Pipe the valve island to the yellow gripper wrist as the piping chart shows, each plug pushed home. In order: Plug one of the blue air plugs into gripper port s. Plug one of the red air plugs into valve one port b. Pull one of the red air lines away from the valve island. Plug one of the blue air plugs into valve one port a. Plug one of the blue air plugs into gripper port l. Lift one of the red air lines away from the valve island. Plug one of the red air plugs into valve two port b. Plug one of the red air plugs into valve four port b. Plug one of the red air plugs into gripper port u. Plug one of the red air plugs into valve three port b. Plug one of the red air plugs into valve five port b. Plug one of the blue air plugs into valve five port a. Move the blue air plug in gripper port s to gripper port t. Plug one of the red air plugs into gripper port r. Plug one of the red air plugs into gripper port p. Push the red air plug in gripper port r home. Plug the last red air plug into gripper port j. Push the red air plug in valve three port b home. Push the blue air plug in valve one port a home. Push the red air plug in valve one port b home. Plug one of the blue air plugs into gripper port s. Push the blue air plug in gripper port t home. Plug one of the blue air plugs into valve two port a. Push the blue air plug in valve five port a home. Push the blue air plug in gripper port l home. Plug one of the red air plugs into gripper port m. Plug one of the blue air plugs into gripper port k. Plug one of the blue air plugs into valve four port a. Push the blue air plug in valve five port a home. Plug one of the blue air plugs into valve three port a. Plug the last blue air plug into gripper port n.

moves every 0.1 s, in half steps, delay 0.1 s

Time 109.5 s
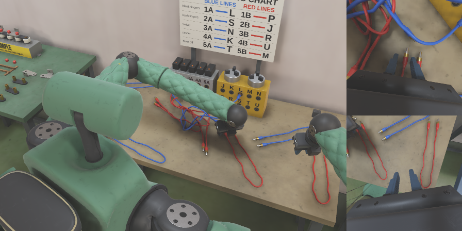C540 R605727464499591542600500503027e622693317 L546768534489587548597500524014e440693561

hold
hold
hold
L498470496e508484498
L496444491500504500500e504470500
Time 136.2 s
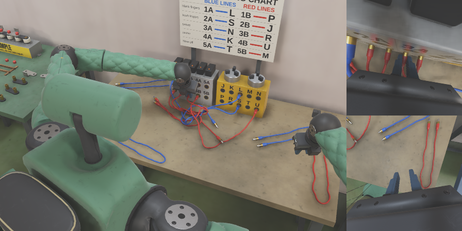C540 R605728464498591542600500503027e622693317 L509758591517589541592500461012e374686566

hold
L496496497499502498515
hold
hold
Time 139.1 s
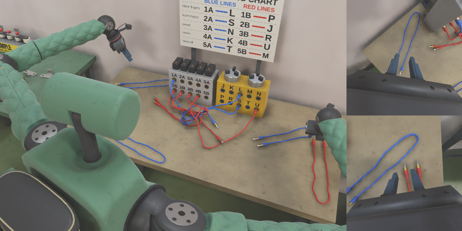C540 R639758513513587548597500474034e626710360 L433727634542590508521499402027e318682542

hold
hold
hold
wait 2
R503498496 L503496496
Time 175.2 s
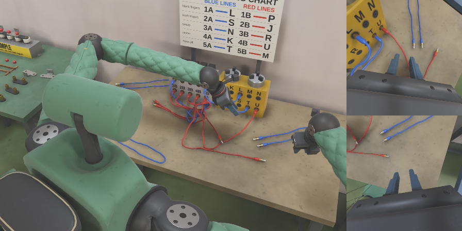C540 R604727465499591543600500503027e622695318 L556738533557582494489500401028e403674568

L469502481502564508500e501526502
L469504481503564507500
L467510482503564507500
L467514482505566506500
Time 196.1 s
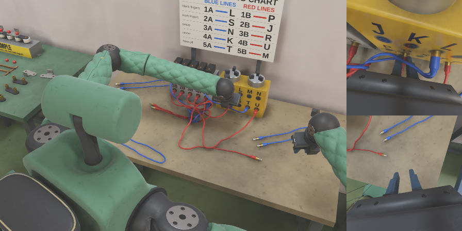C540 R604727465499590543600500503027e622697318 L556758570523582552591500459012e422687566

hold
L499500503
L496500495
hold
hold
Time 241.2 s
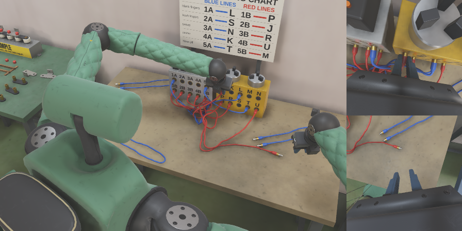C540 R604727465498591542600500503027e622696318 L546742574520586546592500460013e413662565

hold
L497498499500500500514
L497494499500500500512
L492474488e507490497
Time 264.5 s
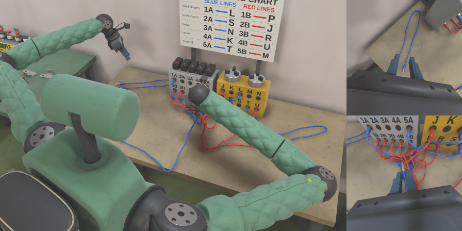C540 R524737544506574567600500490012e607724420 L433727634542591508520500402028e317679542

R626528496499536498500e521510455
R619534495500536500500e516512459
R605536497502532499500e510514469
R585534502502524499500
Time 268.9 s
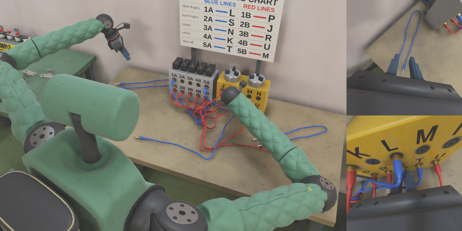C540 R565757565527574561591500459012e605731419 L433727634541591508520500402028e317679542

R496480482
R493462466498500501500
R508458456496500502500
R529468458493500503500
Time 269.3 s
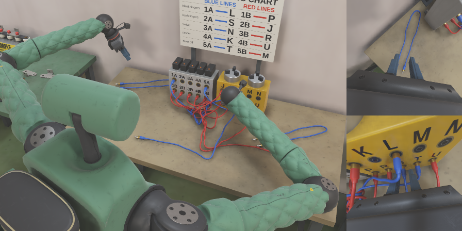C540 R565753561527575560591500459024e608729415 L433727634541591508520500402028e317679542

R542492471493500503500e514486482
R543512489493498503500
R531522505
R518524516
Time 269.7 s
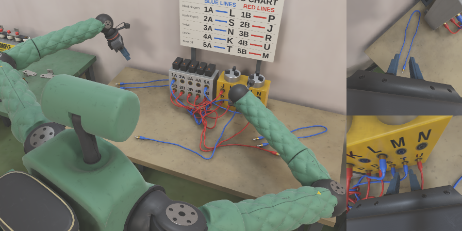C540 R573752557525578557591500460024e610727412 L433727634541591508520500402028e317680542

R509524518
R507520514
R503512507
hold
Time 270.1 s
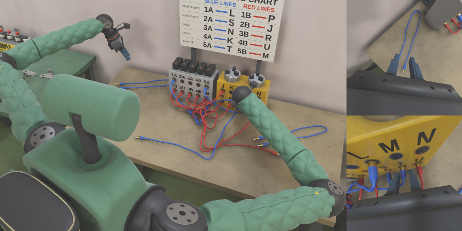C540 R575757561525579556591500460024e609729413 L433727634541591508520500402028e317680542

hold
R501498497500500500476
hold
hold
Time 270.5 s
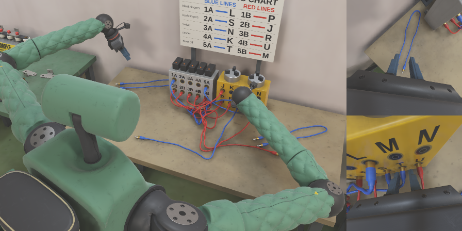C540 R575758561525579556592500460017e609729413 L433727634541591508520500402028e317680542

hold
hold
R504496500
R505496502
R507496506
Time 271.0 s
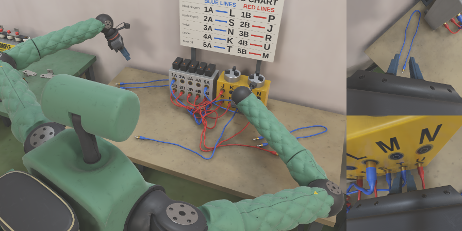C540 R575758561525579556591500459012e609729414 L433727634541591508520500402028e317680542

R508496507502500499500
hold
hold
R506496504
R504496500
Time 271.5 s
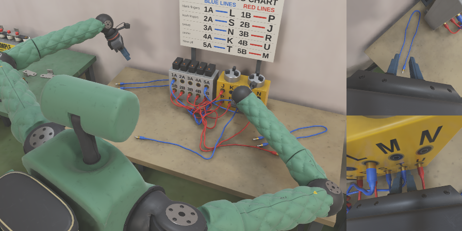C540 R575758561525579556591500459012e608729414 L433727634541591508520500402028e318679542

hold
hold
hold
R500496496500500500500
hold
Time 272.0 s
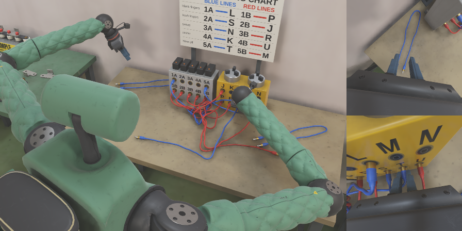C540 R575758561525579556591500459012e608729414 L433727634541591508520500402028e317680542

hold
hold
R501496497500498500515
hold
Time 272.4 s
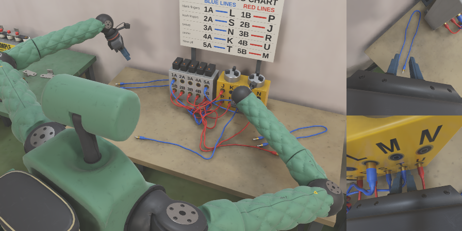C540 R575758561525579556591500459012e609729414 L433727634541591508520500402028e317680542

hold
hold
R497490493502500499500
R493472481
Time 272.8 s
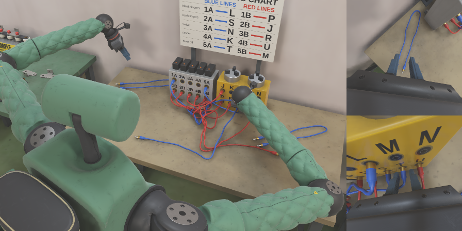C540 R575758561525579556591500459027e609729414 L433727634541591508520500402028e317680542

R488450466502500499500
R481428451
R469422444500496500507e516472486
R456434450498490501500e512474492
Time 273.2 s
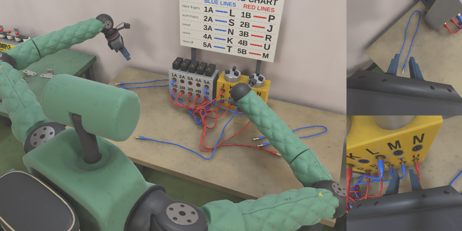C540 R571745552525578557592500460027e612725409 L433727634542591508520500402028e317680542

R434460463498478501500e504486500
R403488473496462502500e497500508
R379502477496448502500
R365508480495442503500
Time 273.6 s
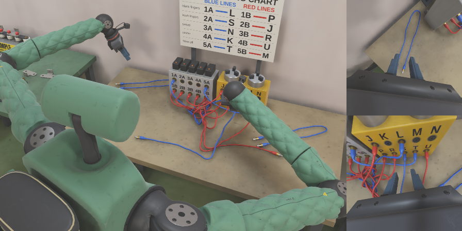C540 R552741546510580560599500484034e613723409 L433727634541591508520500402028e317680542

R357508477494438501500
R356510475496436500500
R353510474496436500500e476506547
R355510473494438501500e471502556
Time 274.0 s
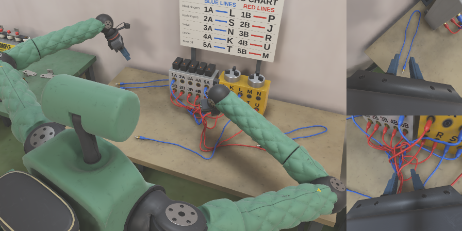C540 R518744540481582554594499533034e609725416 L433727634541591508520500402028e317680542

R355508473495436498500
R354510471495436498500
R356510471495436498500
R362510470496438497500
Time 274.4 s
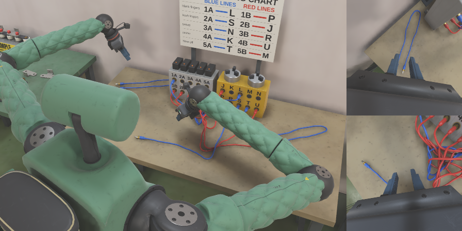C540 R492746536464584540574500567034e601725429 L433727634541591508520500402028e317679542

R361510468496436497500
R368508469496440497500
R381510472498446496500
R405516476499458498500e442508560
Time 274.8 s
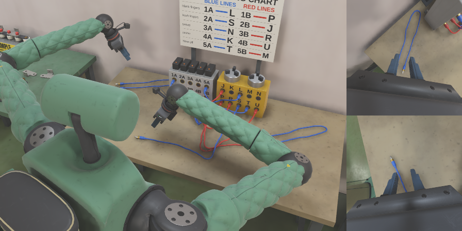C540 R462750529453586518535500594034e589726445 L433727634542591508520500402028e317679542

R434526482499470498500e454510544
R466538489499484498500
R489538494500492500500
R500522496
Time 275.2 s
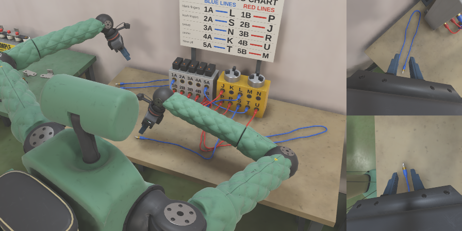C540 R455756528452587512524500597034e583729449 L433727634541591508520500402028e318679542

R501508497
hold
hold
hold
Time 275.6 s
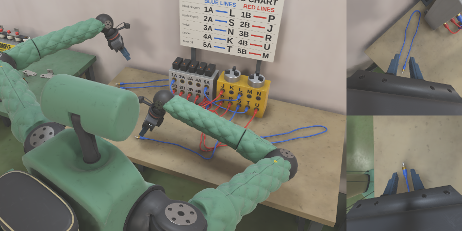C540 R455758528452587512524500597034e583730449 L433727634541591508520500402028e317679542

hold
R493512499
R487526501
R489528501
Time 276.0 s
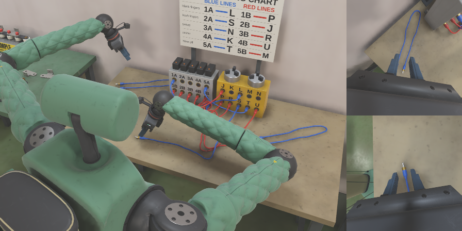C540 R454762528452587512524500597034e582732449 L433727634541591508520500402028e317679542

R493520499
R496514497
R498514496
R500514496
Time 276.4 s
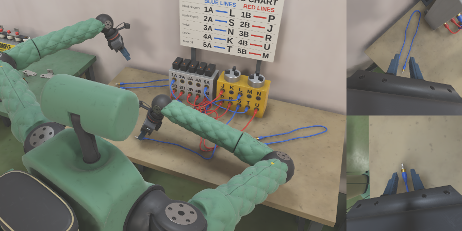C540 R453765528452587512524500597034e581734449 L433727634541591508520500402028e318679542

R499512498
R499508498
R499504498
hold
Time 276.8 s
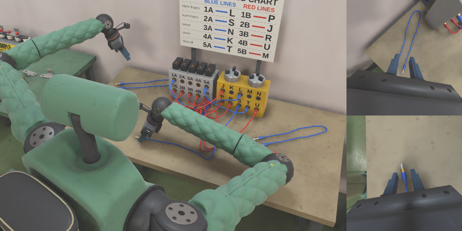C540 R453767528452587512524500597034e581735449 L433727634541591508520500402028e318679542

hold
R501496497500500500466
hold
hold
hold
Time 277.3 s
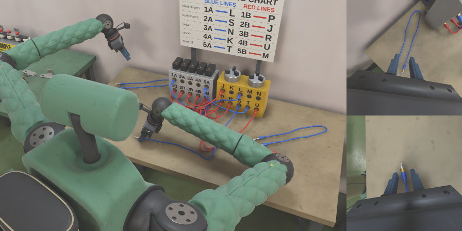C540 R453768528452587512524500597013e581735449 L433727634541591508520500402028e318679542

hold
hold
hold
hold
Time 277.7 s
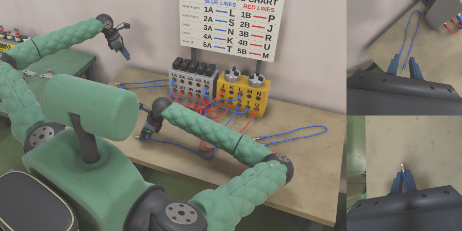C540 R453767528452587512524500597011e581735449 L433727634541591508520500402028e318679542

hold
R498498496
hold
hold
hold
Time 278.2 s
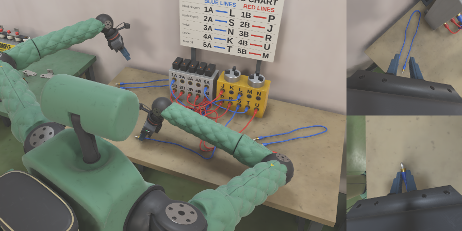C540 R453767528452587512524500597012e581735449 L433727634541591508520500402028e318679542

R501472497
R506446499500504500500
R516430510502514499500
R527432525500528500500
